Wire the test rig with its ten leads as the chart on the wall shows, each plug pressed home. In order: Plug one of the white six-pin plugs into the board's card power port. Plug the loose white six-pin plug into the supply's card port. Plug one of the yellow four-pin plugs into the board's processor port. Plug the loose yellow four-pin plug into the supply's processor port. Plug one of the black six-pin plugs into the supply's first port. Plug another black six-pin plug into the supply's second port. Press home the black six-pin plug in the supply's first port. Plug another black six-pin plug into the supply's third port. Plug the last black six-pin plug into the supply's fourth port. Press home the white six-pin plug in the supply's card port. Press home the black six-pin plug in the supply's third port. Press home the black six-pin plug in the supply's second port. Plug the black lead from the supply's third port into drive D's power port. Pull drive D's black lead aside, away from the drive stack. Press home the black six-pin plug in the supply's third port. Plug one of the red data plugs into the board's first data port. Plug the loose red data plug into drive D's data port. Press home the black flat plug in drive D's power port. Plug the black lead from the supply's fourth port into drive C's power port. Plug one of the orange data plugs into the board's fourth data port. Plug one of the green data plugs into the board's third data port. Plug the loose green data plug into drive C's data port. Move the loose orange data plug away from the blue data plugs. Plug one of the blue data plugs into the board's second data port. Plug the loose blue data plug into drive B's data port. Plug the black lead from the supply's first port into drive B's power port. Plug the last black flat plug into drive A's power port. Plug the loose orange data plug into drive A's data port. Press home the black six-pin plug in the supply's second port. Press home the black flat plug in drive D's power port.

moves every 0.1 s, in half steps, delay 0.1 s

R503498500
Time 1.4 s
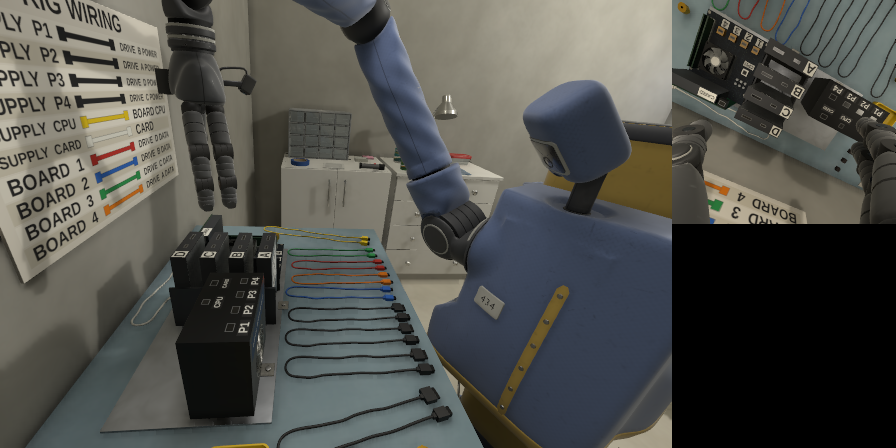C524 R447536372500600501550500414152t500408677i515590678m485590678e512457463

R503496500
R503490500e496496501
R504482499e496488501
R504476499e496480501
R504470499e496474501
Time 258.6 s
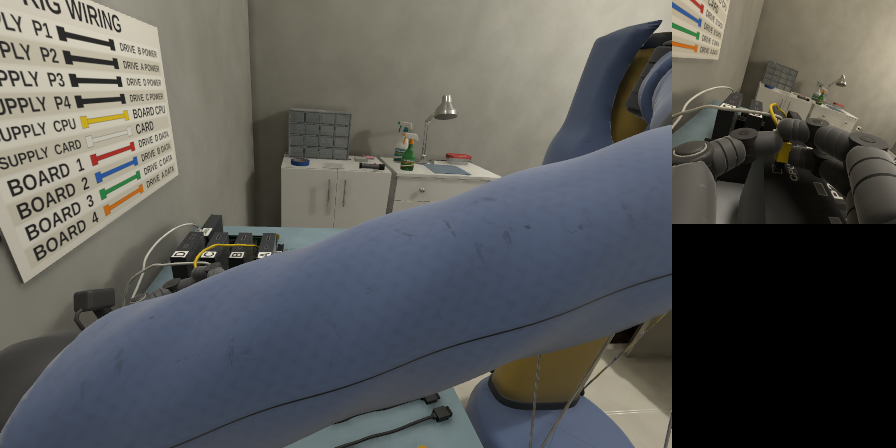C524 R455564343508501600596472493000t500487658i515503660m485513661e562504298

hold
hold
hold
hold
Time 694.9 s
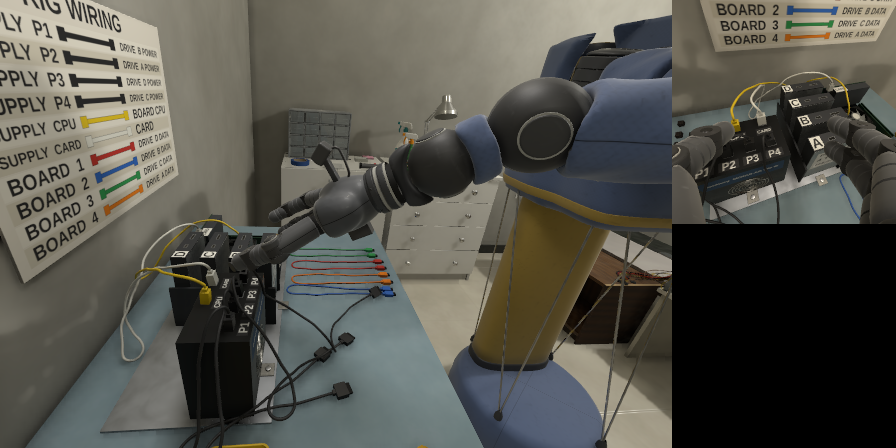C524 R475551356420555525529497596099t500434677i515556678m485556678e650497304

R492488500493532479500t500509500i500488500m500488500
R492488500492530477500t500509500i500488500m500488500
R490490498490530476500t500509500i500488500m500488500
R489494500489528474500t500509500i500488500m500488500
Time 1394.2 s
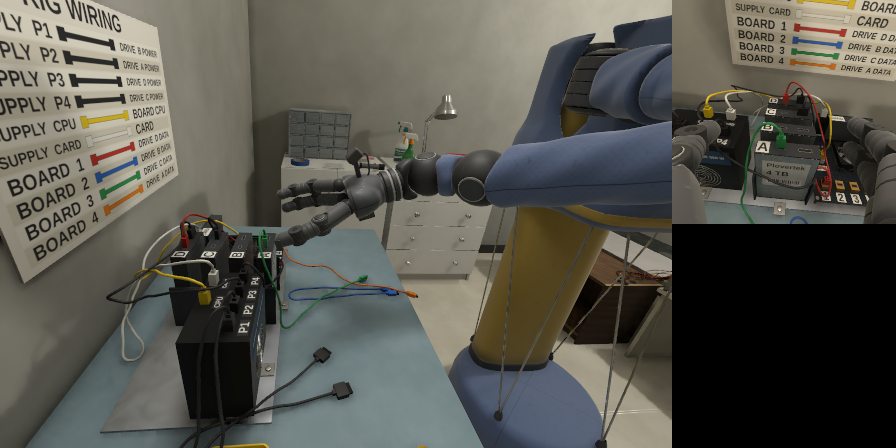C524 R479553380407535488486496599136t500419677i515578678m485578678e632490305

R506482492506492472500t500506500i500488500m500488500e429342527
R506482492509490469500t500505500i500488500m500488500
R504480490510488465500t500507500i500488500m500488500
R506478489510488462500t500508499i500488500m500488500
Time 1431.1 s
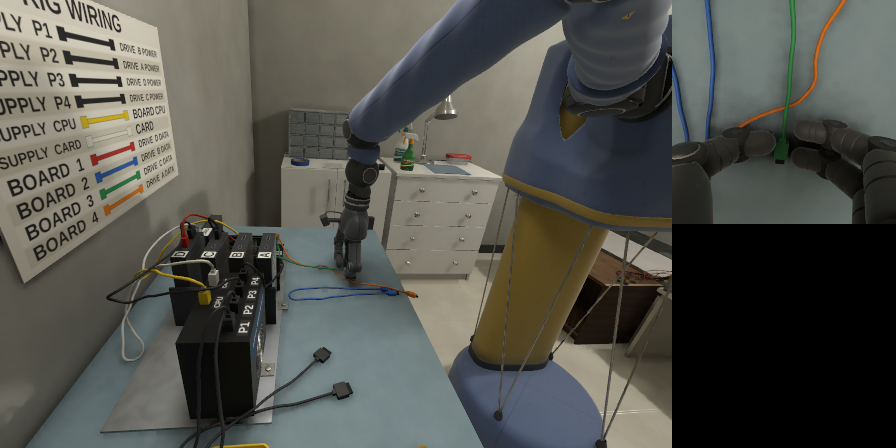C524 R511606422495600499484500599015t500481659i515518660m485518660e557459343

Rt500503500i500495500m500495500
Rt500504500i500495500m500496501
Rt500499500i500495500m500501501
Ri500495500
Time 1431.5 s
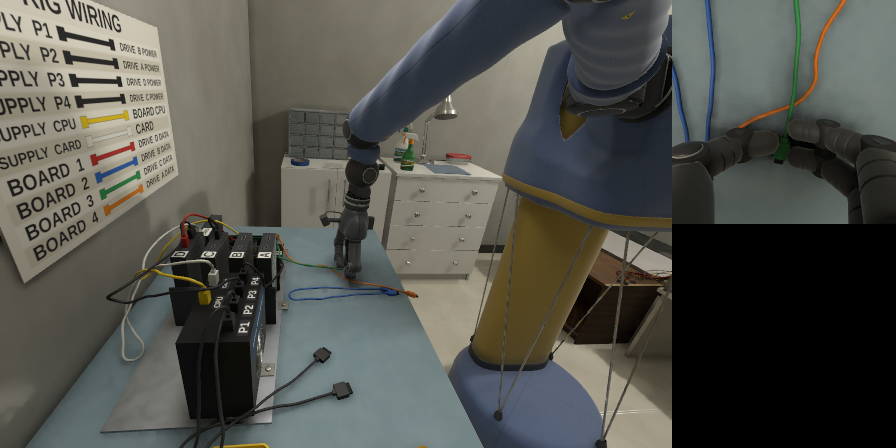C524 R511606422495600499484500599007t500483659i515512660m485514660e557459343

Ri500495500
Ri500495500m500501500
Ri500494500
Rt500502499i500499499m500499500
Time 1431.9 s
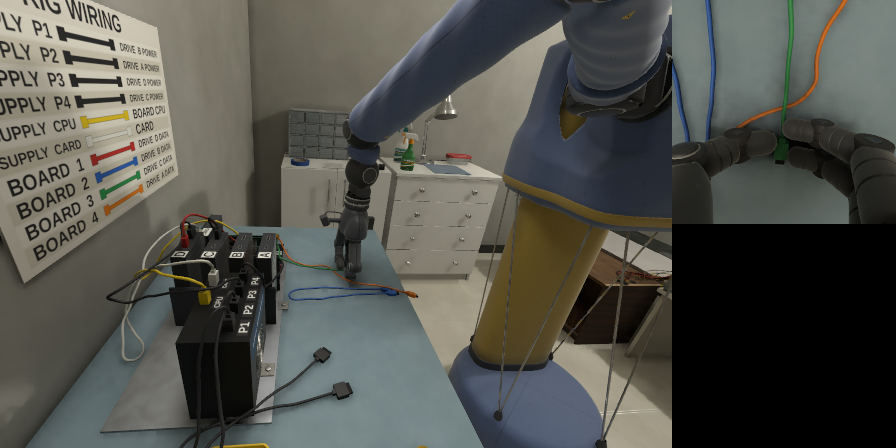C524 R511606422495600499484500599007t500481659i515507661m485514660e557459343

Rt500505498i500498498m500498499
Rt500507497i500497497m500496498
Rt500507497m500495498
hold
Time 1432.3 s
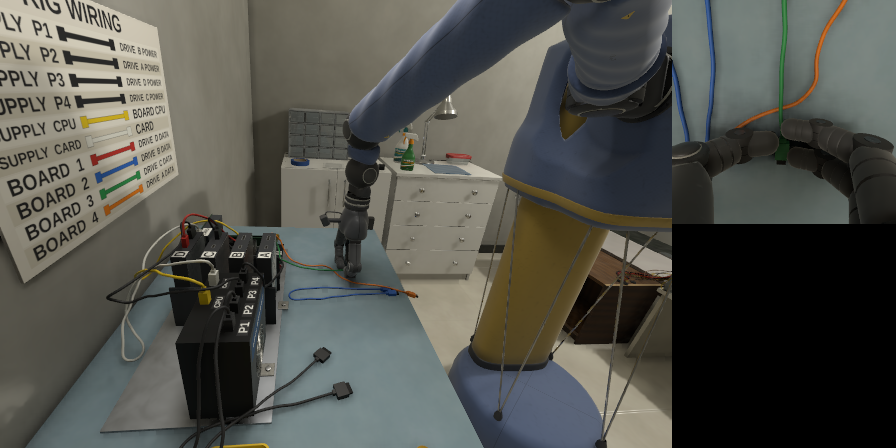C524 R511606422495600499484500599004t500484658i515506660m485514659e557459343

Ri500496498
hold
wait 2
R501496501
R506490503
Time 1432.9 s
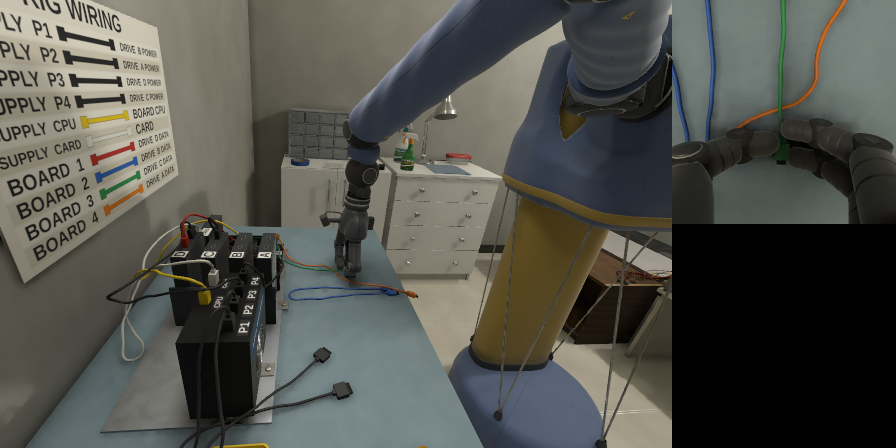C524 R511606422495600499484500599004t500484658i515506660m485514659e557459343

R511484506
R531484520
R552488536
R562492543
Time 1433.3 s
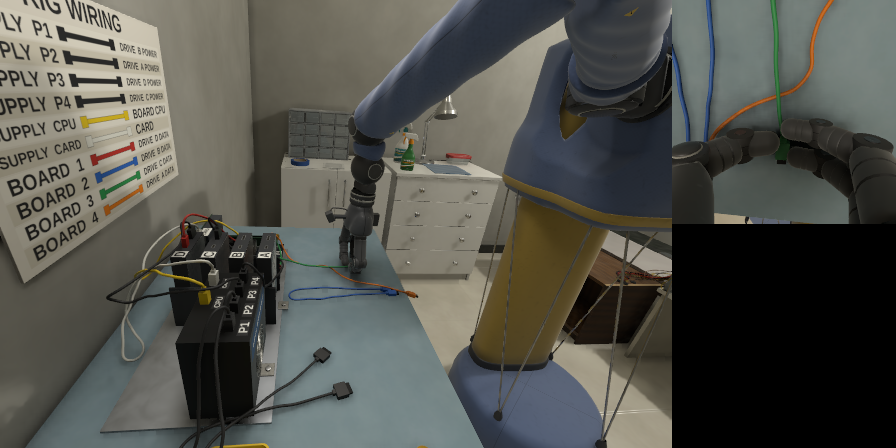C524 R516604424495600499484500599004t500484658i515506660m485514660e558458343

R563492542500498500500
R562494540
R560496539
R559498537
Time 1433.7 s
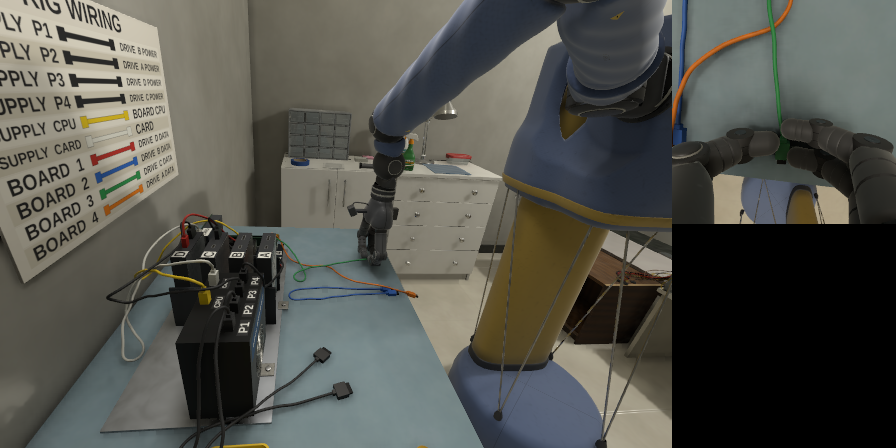C524 R529603433494600499483500599004t500484658i515506660m485514660e555459345

R556498535
R555500533500498497500
R553502532
R551504529
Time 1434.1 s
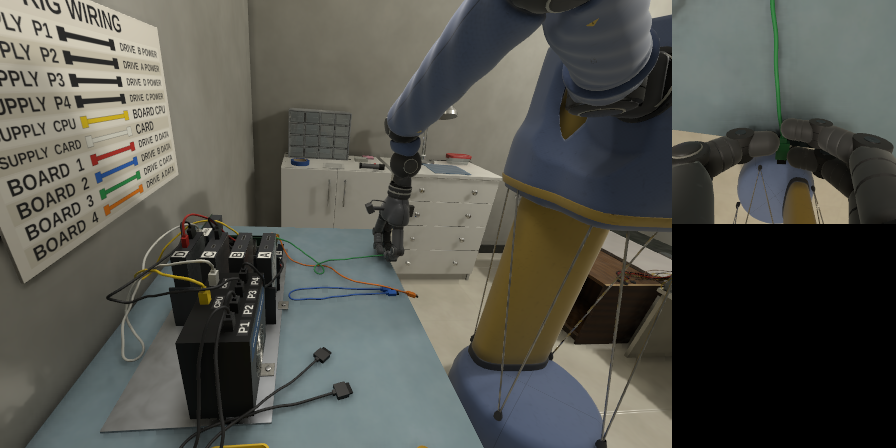C524 R541603440495600499482500598004t500484658i515506660m485514660e551461349

R545506526
R535508516500498500500
R523508509
R513504504
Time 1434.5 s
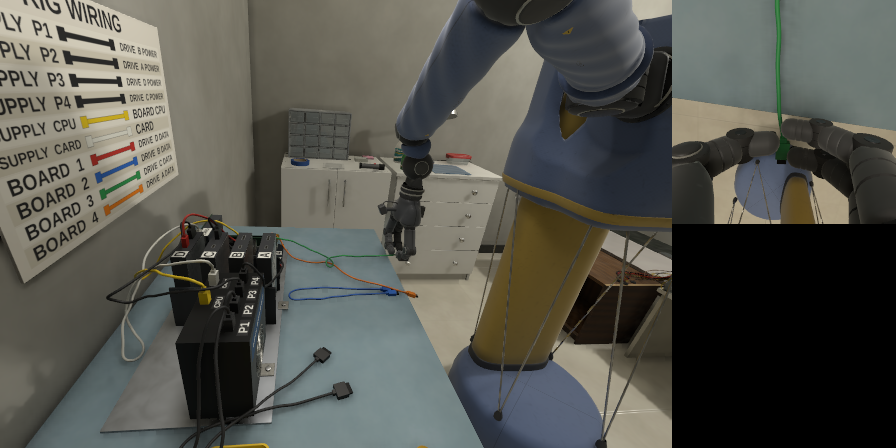C524 R549605444495600499481500598004t500484658i515506660m485514660e546463353

R506500503
hold
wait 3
R500498503
hold
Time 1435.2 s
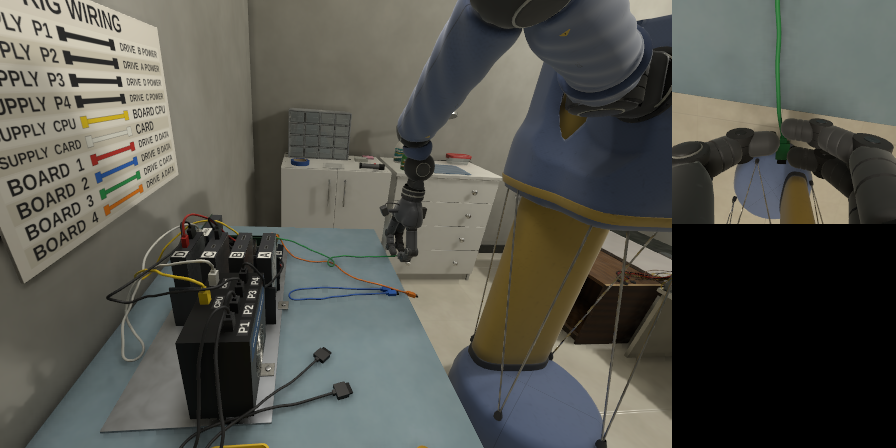C524 R550606444495600499481500598004t500484658i515506660m485514660e546464354

hold
R501498501
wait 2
Rt500504498i500497498m500496499
Rt500499499i500505499m500501499
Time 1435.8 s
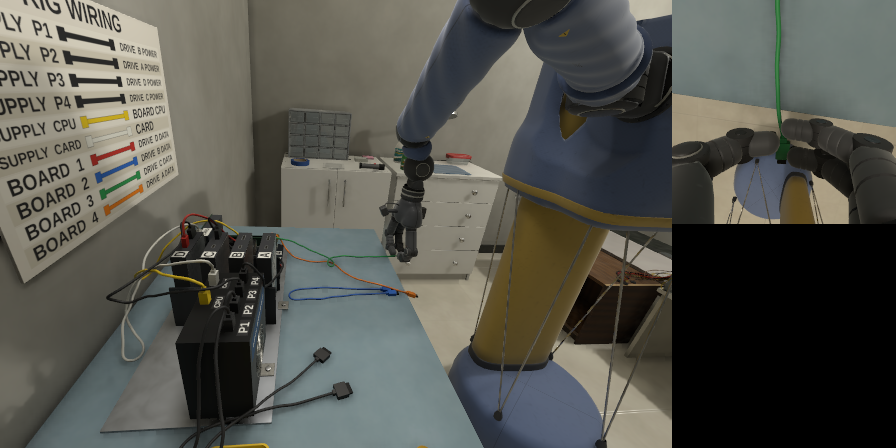C524 R550606444495600499481500598004t500484658i515506660m485514660e546464354

Rt500494501i500513500m500506500
Rt500492502i500515500m500508500
Rt500494501
hold
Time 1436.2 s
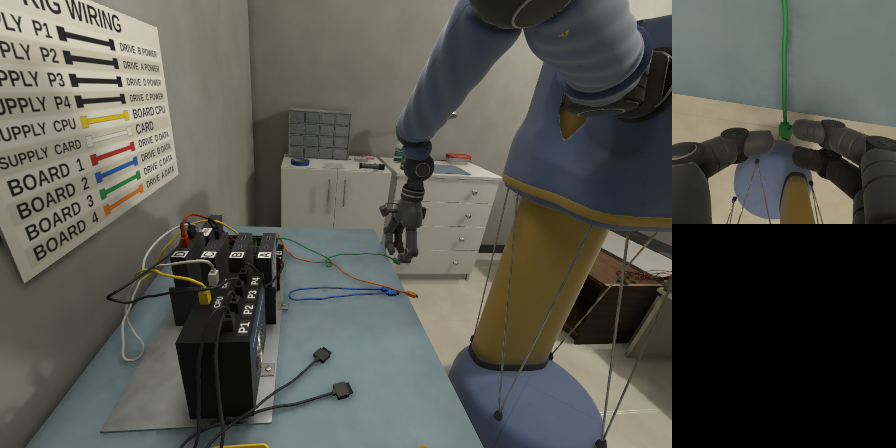C524 R550606444495600499481500598020t500478659i515519660m485520660e546464354

hold
hold
hold
hold
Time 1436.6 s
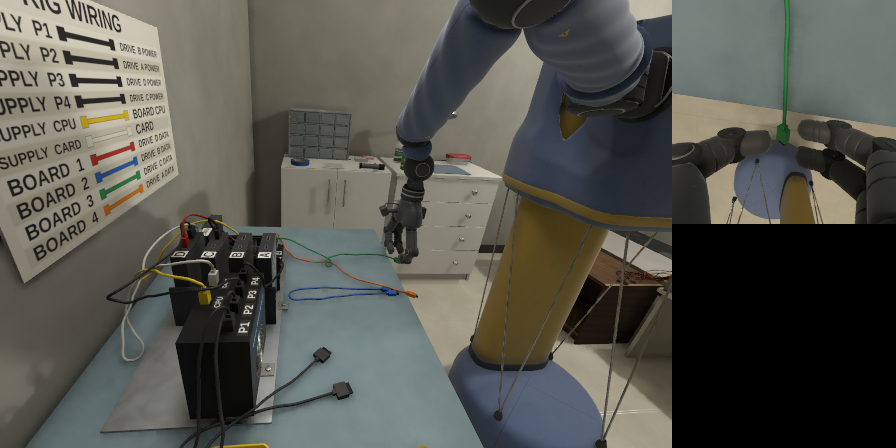C524 R550606444495600499481500598024t500476659i515523660m485523660e546464354

hold
hold
hold
hold
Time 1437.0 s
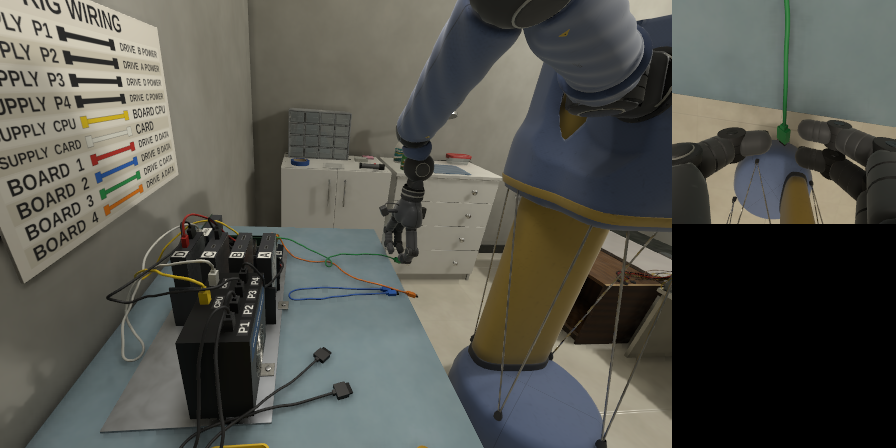C524 R550606444495600499481500598024t500476659i515523660m485523660e546464354

hold
hold
hold
hold
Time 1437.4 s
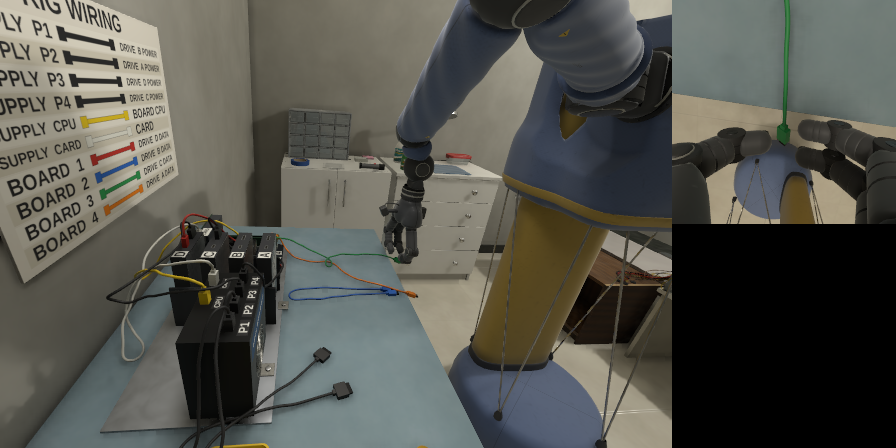C524 R550606444495600499481500598024t500476659i515523660m485523660e546464354

R500500500510504513500
R497500500520508523500
R499500499525508526500
R500500500525508526500e610552395
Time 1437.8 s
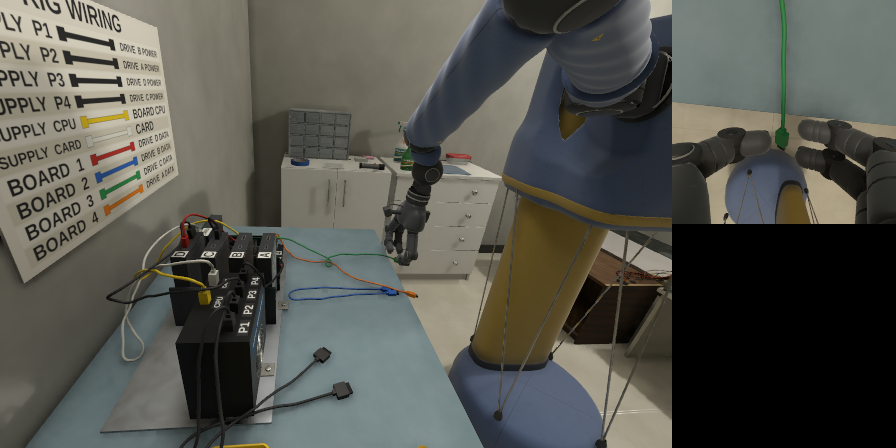C524 R549606444485599508485490598024t500476659i515523660m485523660e552466346

R497502500524506524500e619550401
R497502500524506522500e628560403
R499504501522506520500
R500504500522506520500
